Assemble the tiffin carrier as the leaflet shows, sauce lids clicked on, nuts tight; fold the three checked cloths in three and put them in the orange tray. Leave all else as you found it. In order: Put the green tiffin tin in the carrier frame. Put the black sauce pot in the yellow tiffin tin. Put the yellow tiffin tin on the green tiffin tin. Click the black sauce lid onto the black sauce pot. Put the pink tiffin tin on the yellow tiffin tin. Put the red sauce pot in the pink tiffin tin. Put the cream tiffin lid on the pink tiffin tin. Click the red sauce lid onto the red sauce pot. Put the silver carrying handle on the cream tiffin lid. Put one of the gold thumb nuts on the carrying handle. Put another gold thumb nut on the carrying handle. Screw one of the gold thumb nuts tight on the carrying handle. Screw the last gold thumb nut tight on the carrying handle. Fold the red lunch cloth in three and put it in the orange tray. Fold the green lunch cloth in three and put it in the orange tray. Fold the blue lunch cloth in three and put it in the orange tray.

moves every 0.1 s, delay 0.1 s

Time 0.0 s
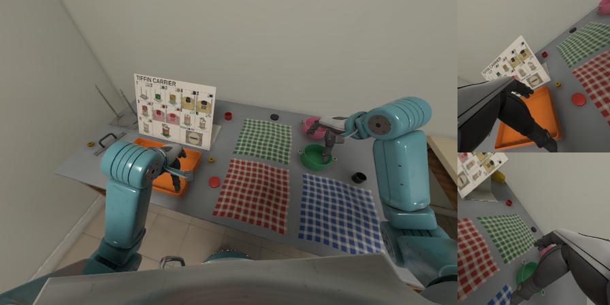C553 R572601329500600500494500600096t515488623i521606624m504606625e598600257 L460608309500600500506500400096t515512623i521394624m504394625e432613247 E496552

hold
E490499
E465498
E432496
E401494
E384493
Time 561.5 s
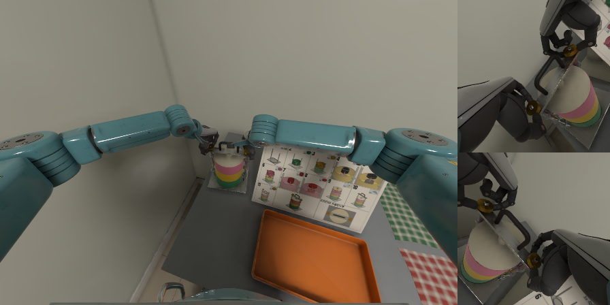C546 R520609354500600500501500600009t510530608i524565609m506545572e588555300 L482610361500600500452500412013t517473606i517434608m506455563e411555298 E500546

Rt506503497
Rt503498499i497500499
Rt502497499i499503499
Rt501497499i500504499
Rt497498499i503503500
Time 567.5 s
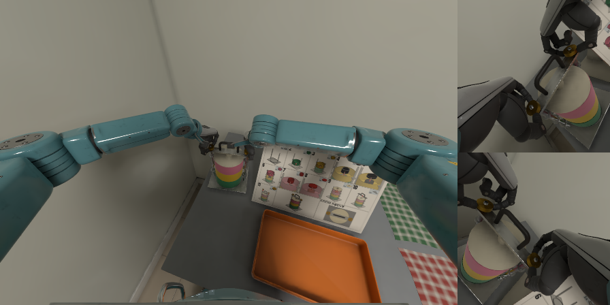C546 R520609354500600500501500600011t514529608i521566609m506545572e588555300 L482610361500600500452500412013t517473606i517434608m506455563e411555298 E500546

Rt502497499i498502499
Rt501496499i499504499
Rt498498499i502503500
Rt493500499i508501500
Rt488502500i512497500
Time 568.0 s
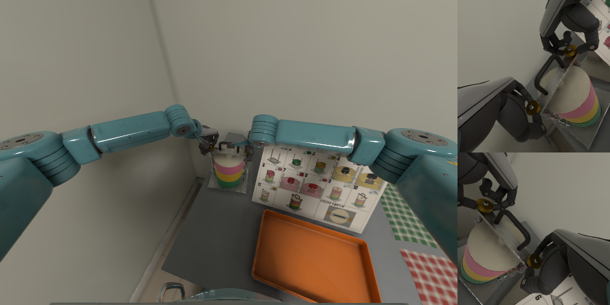C546 R520610354500600500501500600017t517524607i518569608m506545572e588555300 L482610361500600500452500412013t517473606i517434608m506455563e411555297 E500546

Rt487503500i512495500
Rt492504500i507495500
Rt498506500i501494500
Rt503507499i497493498
Rt505507499i496493498
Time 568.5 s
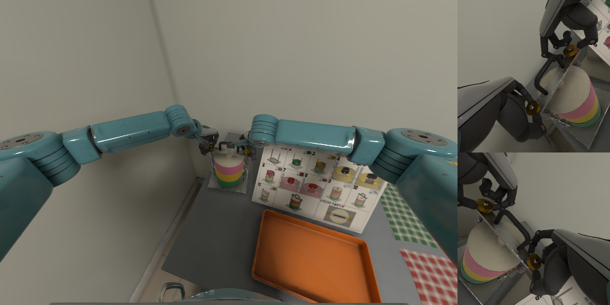C546 R520609354500600500501500600010t503529607i531564608m506545572e587555300 L482610361500600500452500412013t517473606i517434608m506455563e411555297 E500546

Rt505505499
Rt505504499i496497499
Rt506503499
Rt507502498i494498498
Rt509501498i494498498
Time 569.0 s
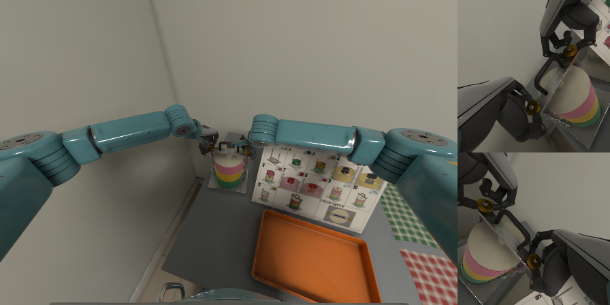C546 R520609354500600500501500600007t505531607i528562608m506545572e588555300 L482610361500600500452500412013t517473606i517434608m506455563e411555297 E500546

Rt509501498i493497498
Rt509502498i494496498
Rt507503498i495495498
Rt506503498
R499501501t503498499i499501499
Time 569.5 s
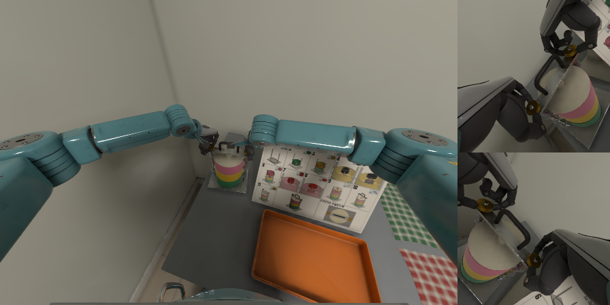C546 R520609354500600500501500600012t515528608i519566609m506545572e588555300 L482610361500600500452500412013t517473606i517434608m506455563e411555298 E500546

Rt501497499i500504499
Rt499497499i501504499
Rt495498499i505502500
Rt489501500i510499500
Rt487503500i513496500
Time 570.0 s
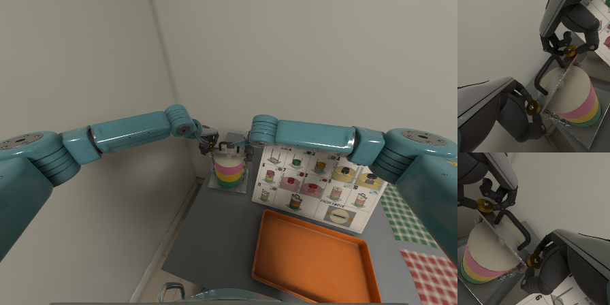C546 R520610354500600500501500600017t516524607i519569608m506545572e587555300 L482610361500600500452500412013t517473606i517434608m506455563e411555297 E500546

Rt490504500i509495500
Rt496505500i503494500
Rt501507499i498493499
Rt504508499i496492498
Rt505505499
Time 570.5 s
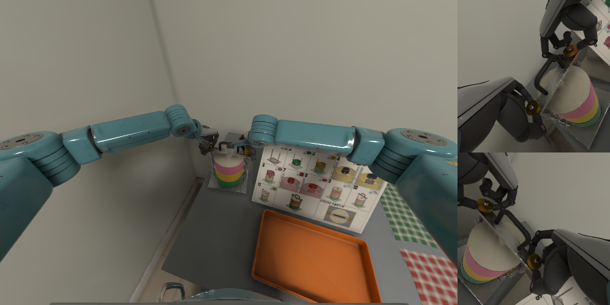C546 R520610354500600500501500600009t503530607i530562608m506545572e587555300 L482610361500600500452500412013t517473606i517434608m506455563e411555297 E500546

Rt505504499i497497499
Rt506503499i496498499
Rt507503499i495498499
Rt508502498i494498498
Rt509501498i494497498
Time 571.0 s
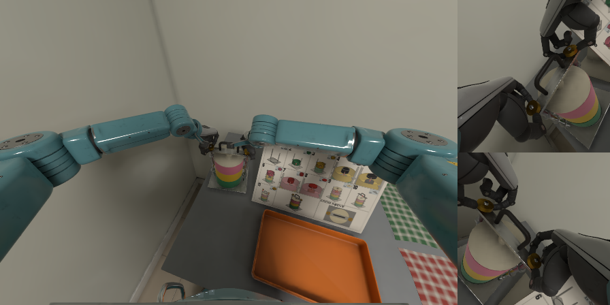C546 R520610354500600500501500600007t506531608i527562608m506545572e587555300 L482610361500600500452500412013t517473606i517434608m506455563e411555297 E500546

Rt509502498i494496498
Rt508502498i495495498
Rt506503497
Rt503498498i498500499
Rt502497498i499503499
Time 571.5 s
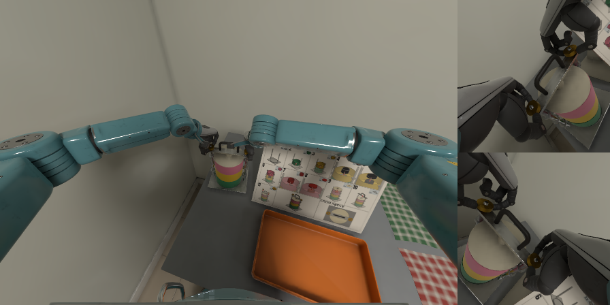C546 R520610354500600500501500600012t516528608i518565609m506545572e588555300 L482610361500600500452500412013t517473606i517434608m506455563e411555297 E500546

Rt501497499i500504499
Rt497498500i503503500
Rt491500500i508500500
Rt487502500i512497500
Rt488504500i511495500
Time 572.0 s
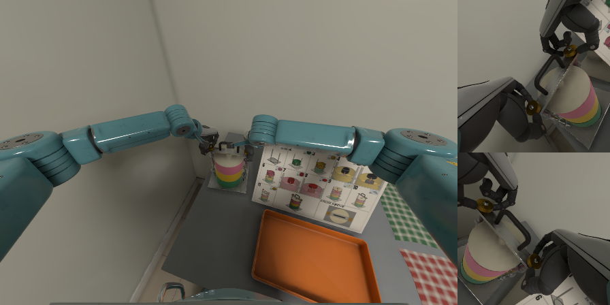C546 R520610354500600500501500600017t511525607i523569608m506545572e587555300 L482610361500600500452500412013t517473606i517434608m506455563e411555297 E500546

Rt494505500i506495500
Rt500506499i500494499
Rt504507499i497493498
Rt505506499i496494498
Ri497496499
